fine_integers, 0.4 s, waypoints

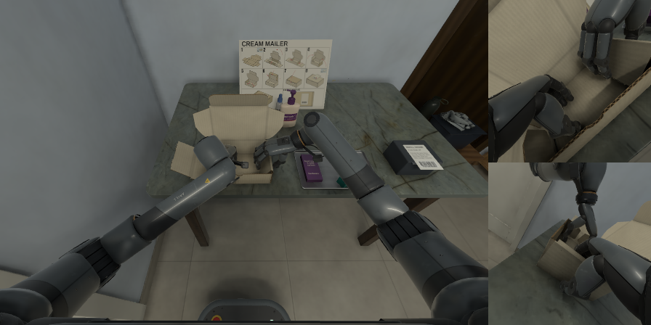R 583 -82 773, -1 28 -96, -1 96 28, 36, tips 17 23 123, 26 76 125, 6 76 125, -15 77 121. L 575 52 769, 0 0 -100, -99 15 0, 45, tips 17 -17 124, 26 -78 125, 6 -78 125, -15 -78 121. Base. Head 0 50. Camera 125 -1 1334, 65 0 -76, 0 -100 0
58336,-8178,77261,147,-31048,-4402,3644,1659,2288,12257,2618,7594,12473,560,7571,12490,-1527,7697,12120,57484,5242,76906,20457,-23833,56,4454,1660,-1691,12351,2640,-7824,12465,560,-7766,12466,-1533,-7757,12068,0,0,0,17,8713

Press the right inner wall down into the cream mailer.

58359,-7243,76938,143,-31325,-1544,4229,1655,1702,12299,2639,7558,12462,560,7751,12450,-1524,7612,12120,57455,5483,76238,20479,-23775,-155,4445,1656,-1681,12452,2639,-7775,12456,560,-7807,12437,-1529,-7708,12152,-1,0,1,17,8687
